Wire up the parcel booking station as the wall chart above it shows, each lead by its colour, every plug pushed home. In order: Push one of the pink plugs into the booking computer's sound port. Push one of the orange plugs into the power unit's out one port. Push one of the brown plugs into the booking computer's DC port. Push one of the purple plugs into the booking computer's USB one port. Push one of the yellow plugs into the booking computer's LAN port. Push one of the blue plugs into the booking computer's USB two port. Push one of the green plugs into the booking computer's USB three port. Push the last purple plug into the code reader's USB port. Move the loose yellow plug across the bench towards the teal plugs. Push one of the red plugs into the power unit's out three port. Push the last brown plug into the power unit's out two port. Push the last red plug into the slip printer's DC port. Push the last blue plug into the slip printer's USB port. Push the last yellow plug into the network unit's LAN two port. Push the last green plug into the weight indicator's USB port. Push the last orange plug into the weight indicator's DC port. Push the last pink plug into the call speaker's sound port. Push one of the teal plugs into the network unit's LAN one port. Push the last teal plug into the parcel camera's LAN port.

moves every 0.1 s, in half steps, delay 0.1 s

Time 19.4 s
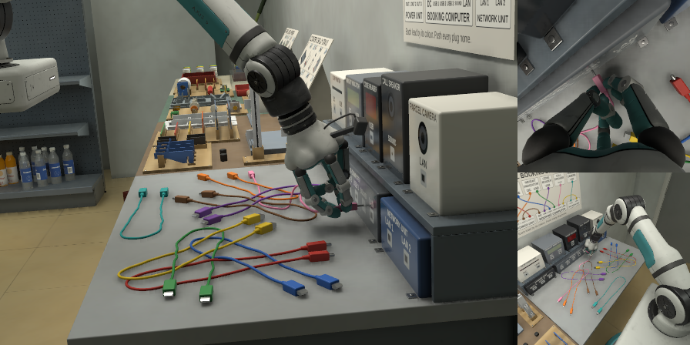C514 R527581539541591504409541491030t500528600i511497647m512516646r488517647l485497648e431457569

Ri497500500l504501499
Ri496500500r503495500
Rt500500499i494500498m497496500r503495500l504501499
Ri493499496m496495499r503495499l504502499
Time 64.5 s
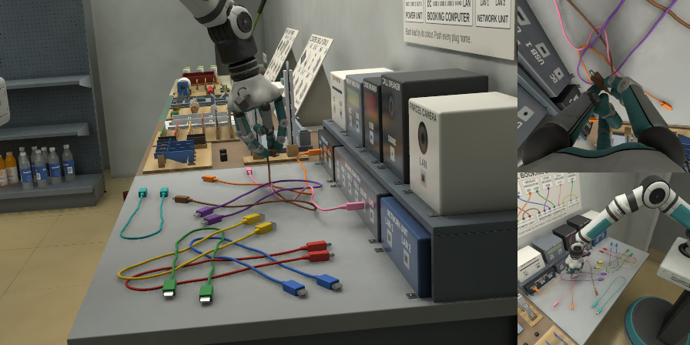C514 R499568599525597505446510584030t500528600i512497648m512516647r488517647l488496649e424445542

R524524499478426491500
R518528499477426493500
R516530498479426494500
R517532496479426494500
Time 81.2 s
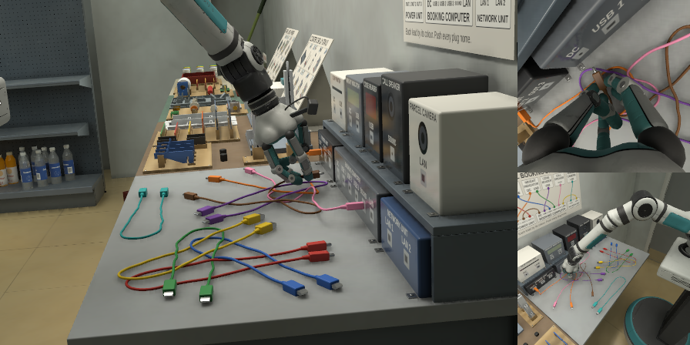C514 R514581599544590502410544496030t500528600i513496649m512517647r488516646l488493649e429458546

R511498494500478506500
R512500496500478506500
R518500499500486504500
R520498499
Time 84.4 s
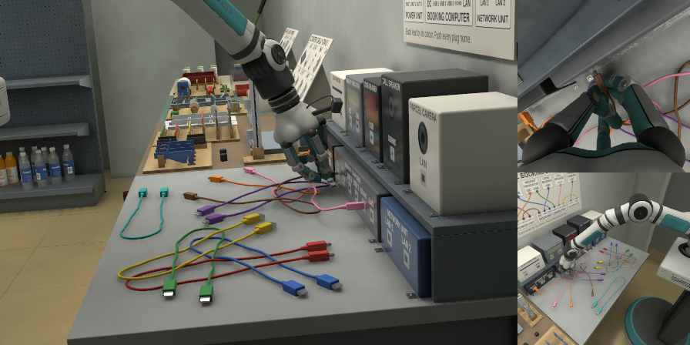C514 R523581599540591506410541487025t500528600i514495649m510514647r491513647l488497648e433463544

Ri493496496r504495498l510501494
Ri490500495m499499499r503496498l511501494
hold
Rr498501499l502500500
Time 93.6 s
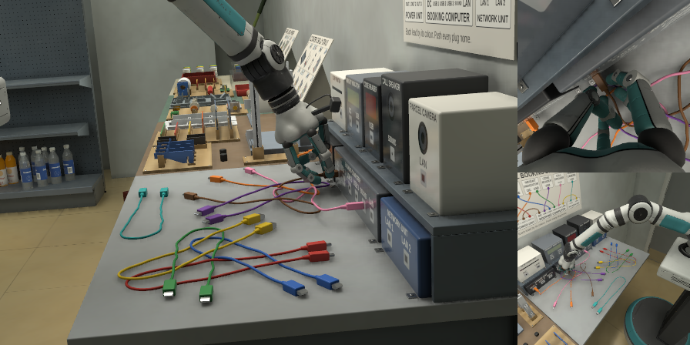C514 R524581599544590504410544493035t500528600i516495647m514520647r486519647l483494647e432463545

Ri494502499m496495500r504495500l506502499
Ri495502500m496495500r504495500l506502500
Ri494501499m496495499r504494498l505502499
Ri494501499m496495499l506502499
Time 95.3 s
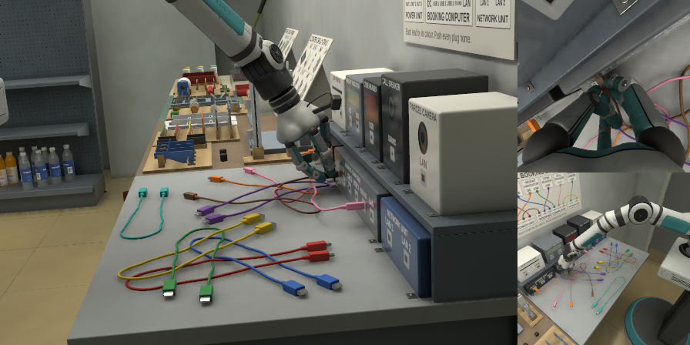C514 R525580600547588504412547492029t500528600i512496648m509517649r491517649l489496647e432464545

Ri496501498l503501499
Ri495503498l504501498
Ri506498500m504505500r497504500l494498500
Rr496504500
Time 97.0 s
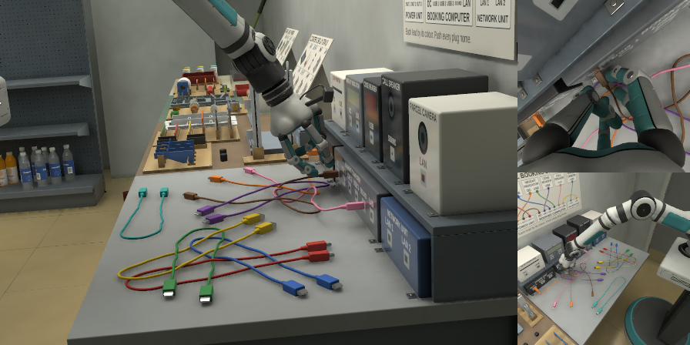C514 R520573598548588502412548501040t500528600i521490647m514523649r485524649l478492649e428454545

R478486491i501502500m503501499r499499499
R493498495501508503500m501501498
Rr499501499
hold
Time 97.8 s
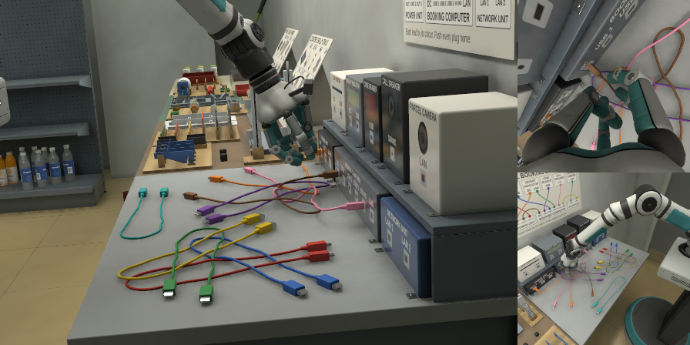C514 R514570597545589496414544525041t500528600i521493647m517523647r484523647l479494647e425451545

R450500480517568507500
R447504476519574508500
R447504476518576509500
R446504474518576509500
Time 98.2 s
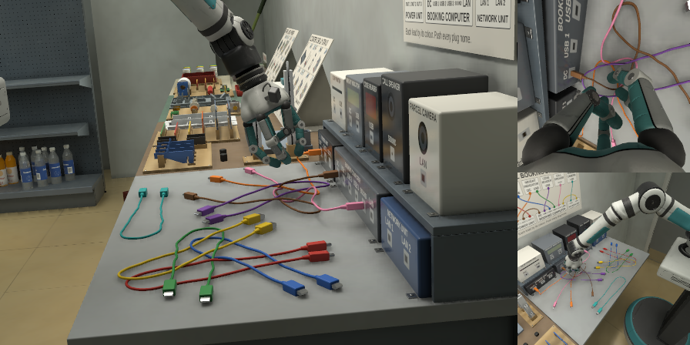C514 R504571592536593487436534569041t500528600i521493647m517523647r484523647l479494647e423448545

R446504474520576510500
R446504474520574510500
R448504475518574509500
R448504475518576509500
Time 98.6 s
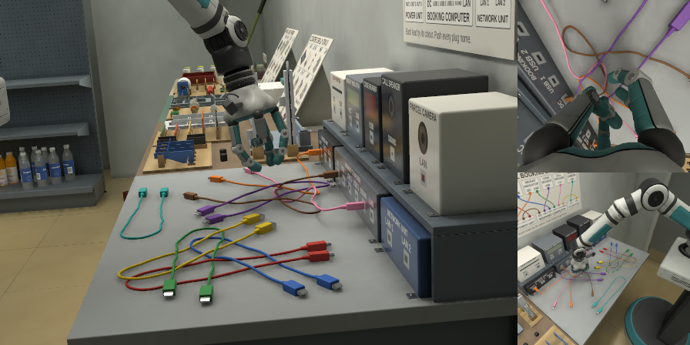C514 R492572587521597485481519596041t500528600i521493647m517523647r484523647l479494647e422444543

R448504475518576509500
R448502475520574510500
R446504474520574510500
R447504472519574508500
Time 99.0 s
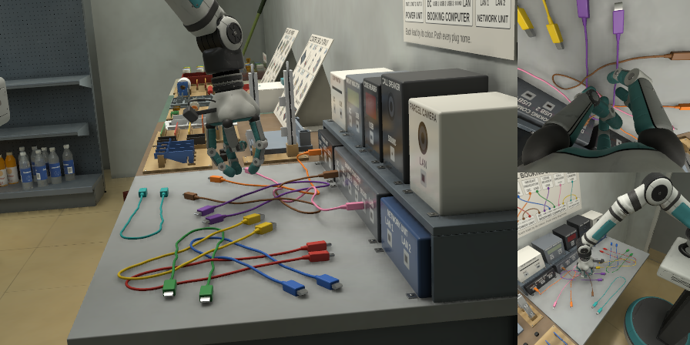C514 R481573582507599490535507594041t500528600i521493647m517523647r484523647l479494647e421439539

R448506473518572509500
R463502481512550507500
R484500491506522502500
R496498498502504501500
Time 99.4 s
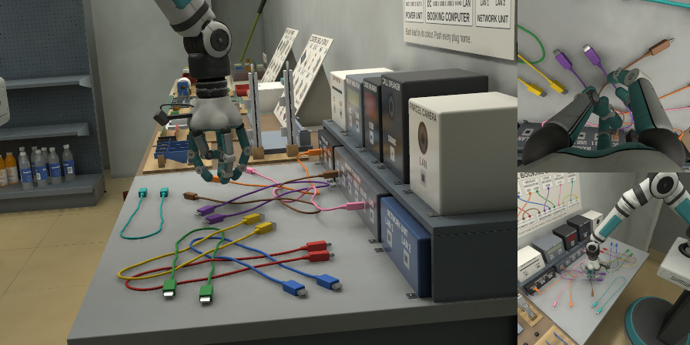C514 R472574578500600499571501571041t500528600i521493647m517523647r484523647l479494647e420435535

hold
hold
R499498497
Ri502499500m497497500r502496500l497499500
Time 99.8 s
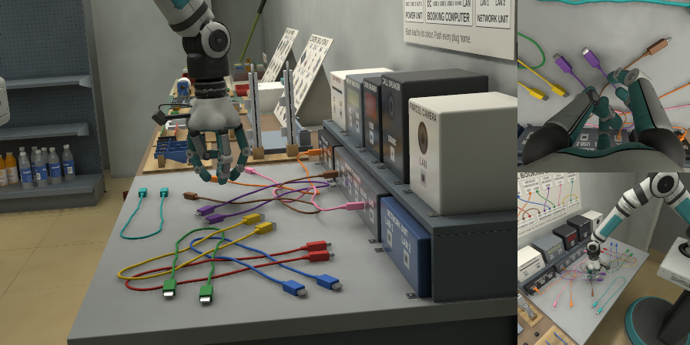C514 R472574578500600500571501570041t500528600i521493647m517523647r484523647l479494647e420435535

Rm496495500r503495500
Rm496495500r503495500
Rm497496500r503496500
hold
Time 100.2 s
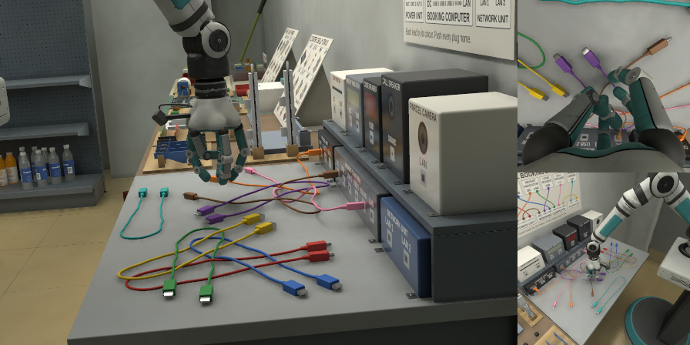C514 R472575578500600500571501571033t500528600i523492647m513518647r486519647l477493647e420435535

hold
hold
hold
hold
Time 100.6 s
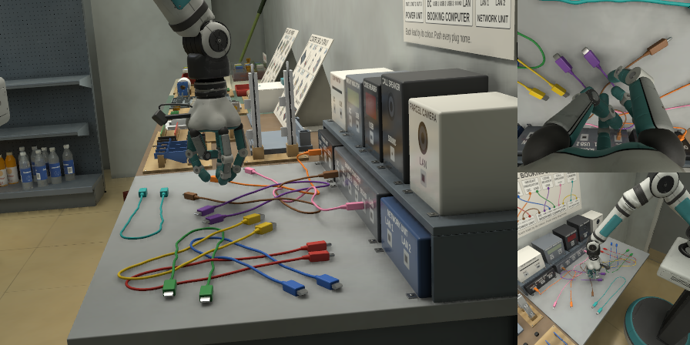C514 R472575578500600500571501571030t500528600i523492647m512517647r488517647l477493647e420435535

hold
R483522482500498500500
R472544469500496500500
R474552472
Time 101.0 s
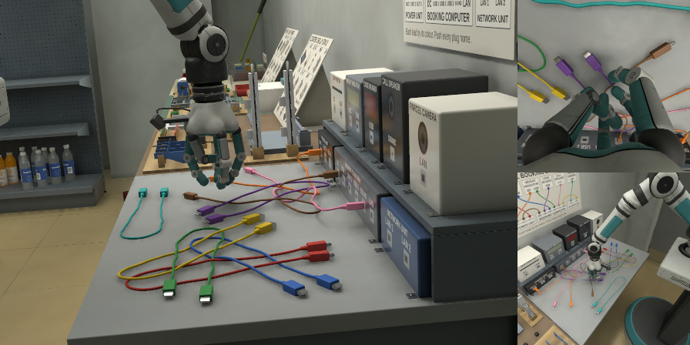C514 R469579575499600499570501571030t500528600i523492647m512517647r488517647l477493647e421436535

R488544487
R495534496
R497522497
R498508499
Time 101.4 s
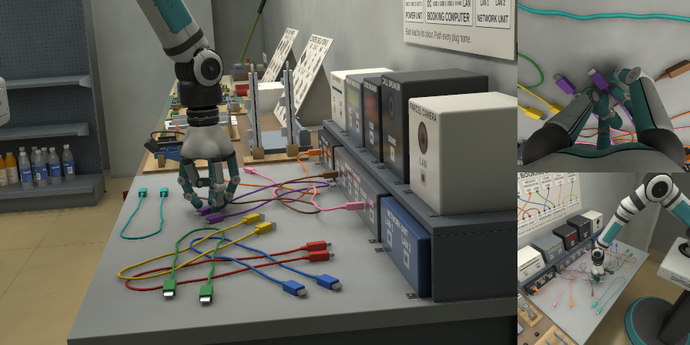C514 R468587573499600499570501572030t500528600i523492647m512517647r488517647l477493647e423440537

hold
hold
hold
R499498497
hold
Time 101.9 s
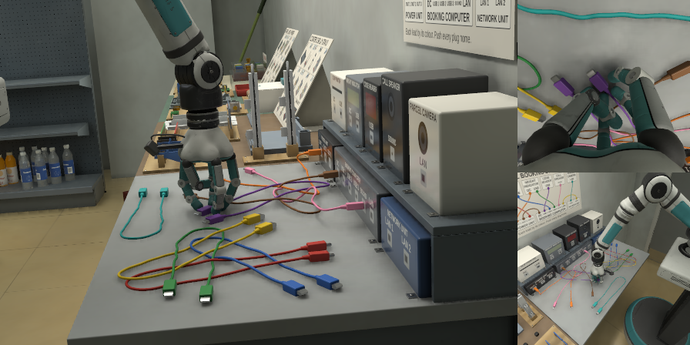C514 R468588573499600500570501572030t500528600i523492647m512517647r488517647l477493647e423440537

hold
hold
Ri494502500l506502500
hold
Rl506502500
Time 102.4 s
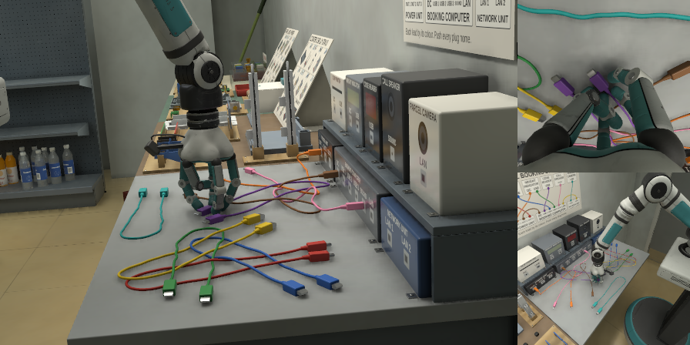C514 R468588573499600500570501572030t500528600i520493647m512517647r488517647l480494647e423440537

Ri494502500l506502500
Ri494502500l506502500
Ri494502499l505502499
Ri494502498l506502498
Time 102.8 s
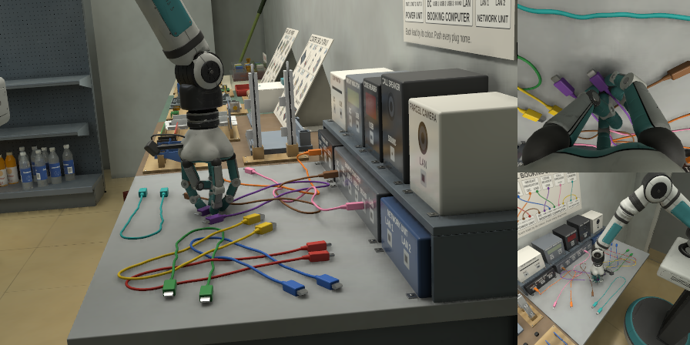C514 R468588573499600500570501572030t500528600i515495648m512517647r488517647l485496648e423440537

Ri491503497l509502497
Ri490502496l511501496
Ri488502494l512501494
Rl513500494
Ri488501494l513499494
R498494499500498500500
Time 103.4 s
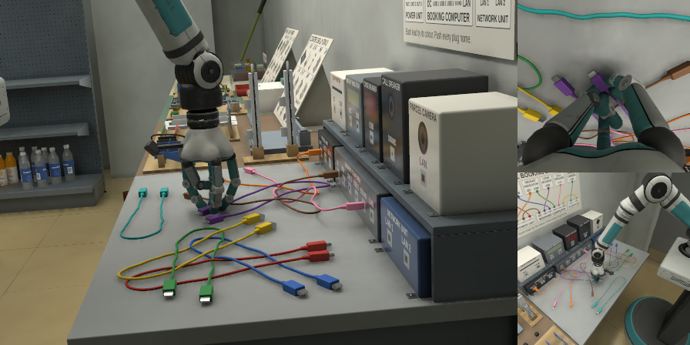C514 R468588573499600499570501572030t500528600i514496648m512517647r488517647l486496648e423440537

R503470499500496500500
R506442500498490499500
R513430501495464496500
R518436503491438494500
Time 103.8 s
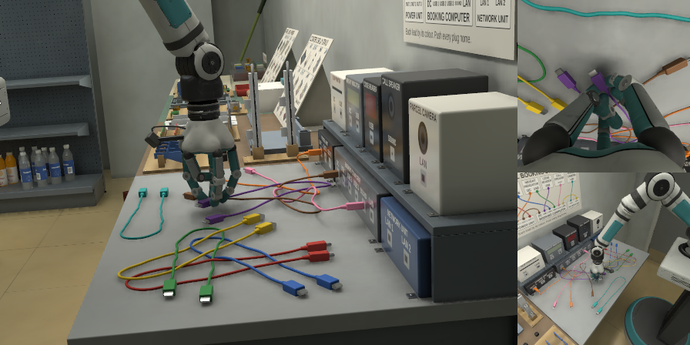C514 R469580574500600499565501576030t500528600i514496648m512517647r488517647l486495649e420435535

R526442506489426495500
R531446508489422495500
R542462508489422495500
R554480511489424495500
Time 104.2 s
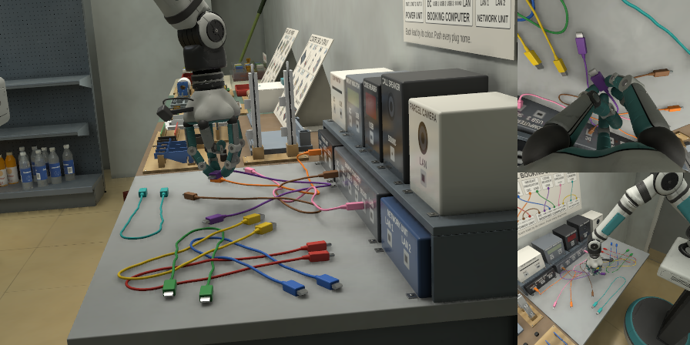C514 R475568575506600493515506599030t500528600i514496648m512517647r488517647l486495649e417432534

R559494513489424495500
R559496513490422494500
R560496511490422492500
R558498511490422494500
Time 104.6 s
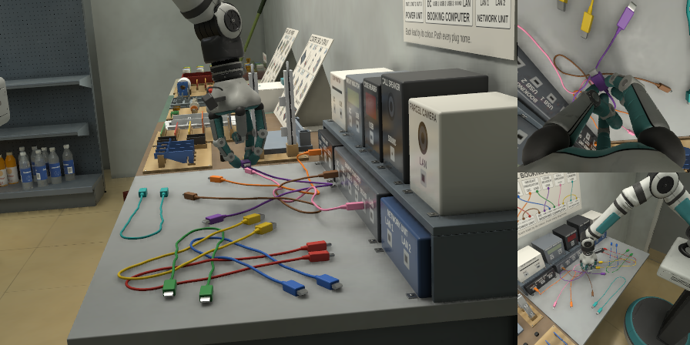C514 R488567578515599491460514590030t500528600i514496648m512517647r488517647l486494649e421437536

R560500511490422494500
R558504511490422494500
R552516510490424494500
R544532509490424494500
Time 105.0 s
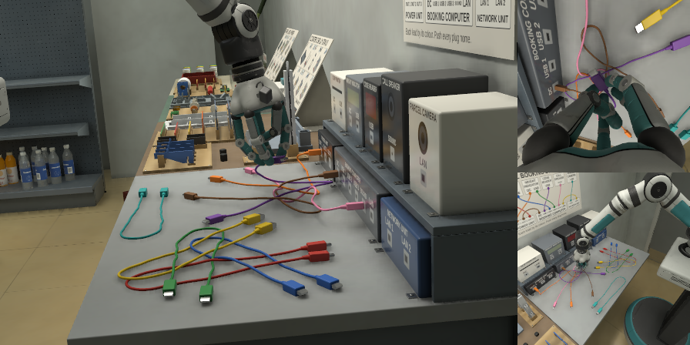C514 R502568581523597494418522553030t500528600i514497648m512517647r488517647l486494649e426442537

R536544506490422492500
R532550502490426492500
R530550501493446495500
R530544501497468497500
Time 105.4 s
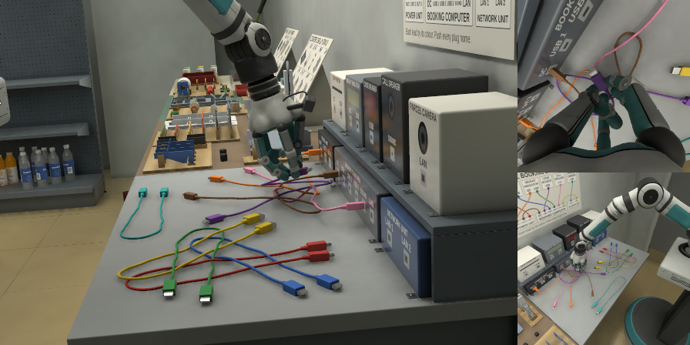C514 R510578583528596501404528502030t500528600i514497648m512517647r488517647l486494649e431451538

R520526499499484497500
hold
hold
hold
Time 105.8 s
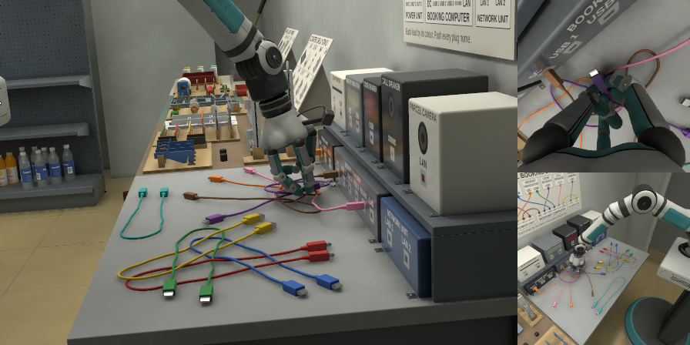C514 R513583583529596502405529491030t500528600i514497648m512517647r488517647l486494649e433454538

hold
hold
hold
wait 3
R509500499499494493500
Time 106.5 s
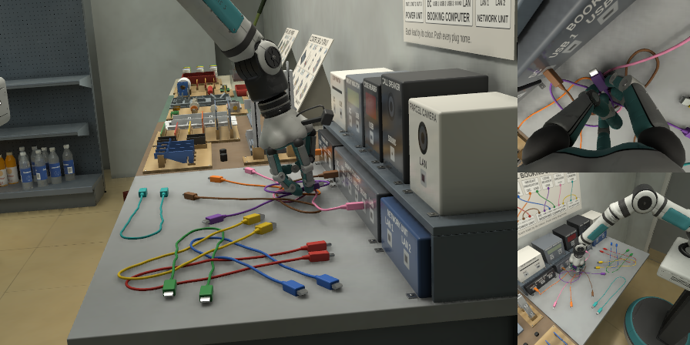C514 R513583583529596503405529492030t500528600i514497648m512517647r488517647l486494649e433454538

R519502501499488487500
R522502500498484484500
R522502498498486484500
R524500499498490488500
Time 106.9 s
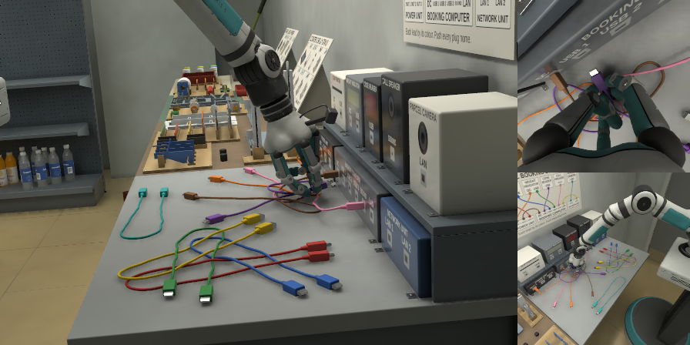C514 R518584584538592504410539482030t500528600i514497648m512517647r488517647l486494649e433455538

R523498501
R515496500
hold
R499498497
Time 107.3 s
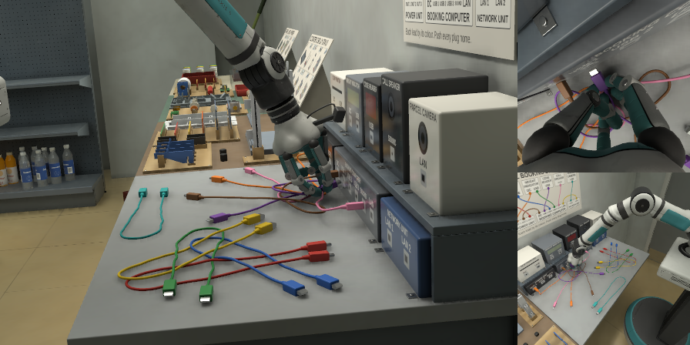C514 R522584584540591505411540480030t500528600i514497648m512517647r488517647l486494649e434457538

hold
hold
hold
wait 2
R503498499504500500500
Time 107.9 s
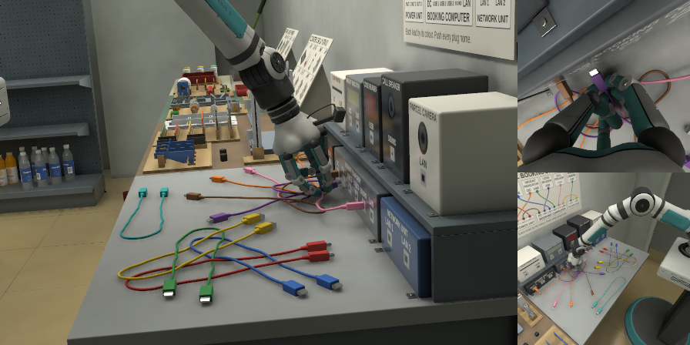C514 R522584584540591505411540480030t500528600i514497648m512517647r488517647l486494649e434457538

R507496499508498501500
R510496497
R512496498
R506494500500504500500
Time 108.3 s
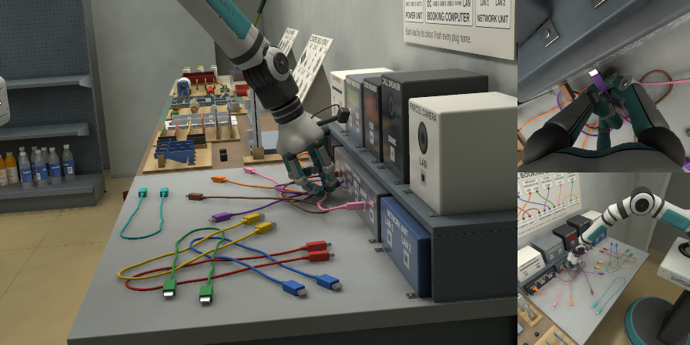C514 R524584584539592508411540481031t500528600i514497648m512517647r488517647l486495649e436458537

R504486500501506498500
R503482499501508498500
R503482499500508500500
R503486499
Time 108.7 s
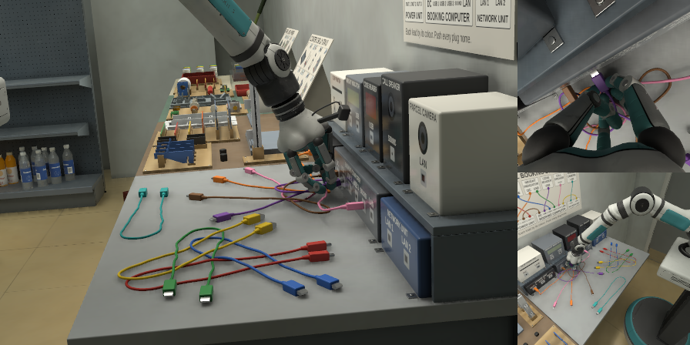C514 R524582584540592506410540485031t500528600i514498648m512517647r488517647l486497648e435457537

hold
hold
hold
hold
hold
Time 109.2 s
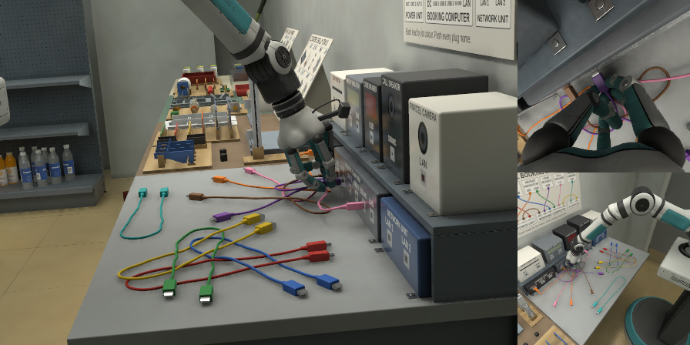C514 R524581584539592506409540486031t500528600i514498648m512517647r488517647l486497648e435457537

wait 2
Ri496497498m497496500r502496500l503499498
Ri495496498l503498498
Ri494494497l504497497
Ri492493496m499497499l507497496
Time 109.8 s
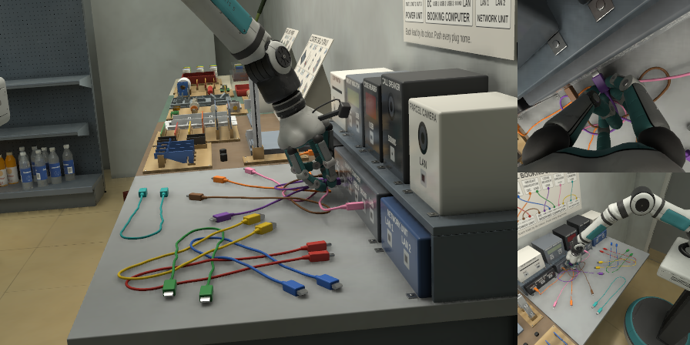C514 R524581584540592506409540486027t500528600i514496648m510515648r489515648l485496648e435457537

Ri491495496m499497498r503496498l510498495
Ri490498495m499496498r504494497l512499495
R500496500
hold
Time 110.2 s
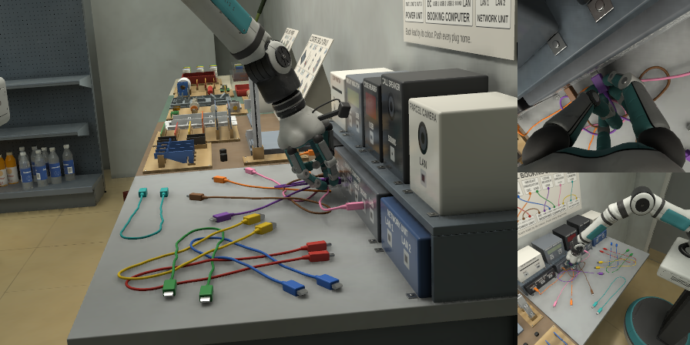C514 R524581584540592506409540486025t500528600i513492647m510513647r490513647l486494648e435457537

hold
hold
R506496500502508496500
R510496502502514496500
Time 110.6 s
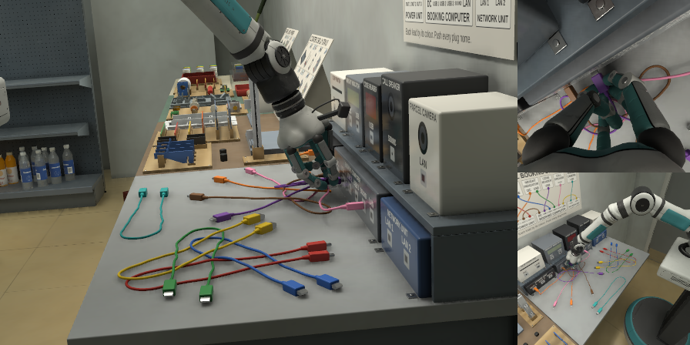C514 R524581584540591505409540488025t500528600i514492648m511513647r491513647l486494648e435457538

R512494503502510494500i496507498m498501500r499500499l505504498
R514492502502504494500i494510497m497501499r499499499l507505497
R515492500501502492500i495510498m496499499r499497498l509504496
R515490500501500492500i492506497m495494497r500492497l512500495
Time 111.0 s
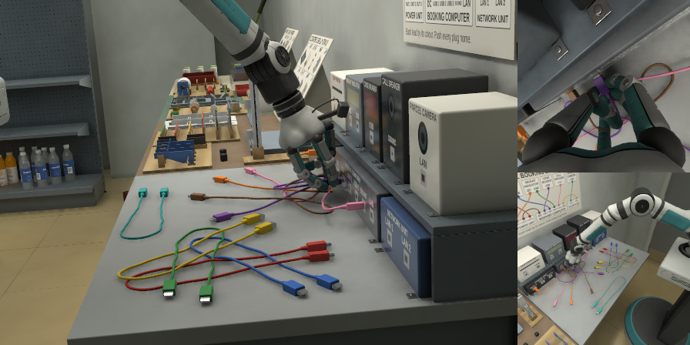C514 R526581585543590503410543492031t500528600i514500648m510519648r489519648l485500648e435458538

R515488500502500490500i490501496m496489496r501486495l514495494
R517486500503500488500i490495496m498486495r500485495
R517488500502500490500
hold
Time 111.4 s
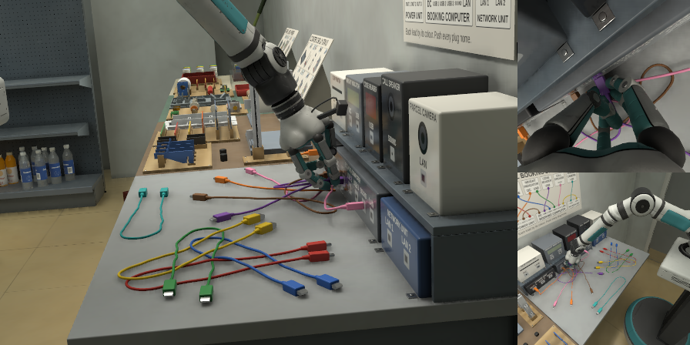C514 R527581585547588504412547492030t500528600i513499648m510518648r489517648l485498648e434458539

Ri498496498l504497498
Ri499494499l507496497
Ri499492499l509494496
Ri496493498l511494495
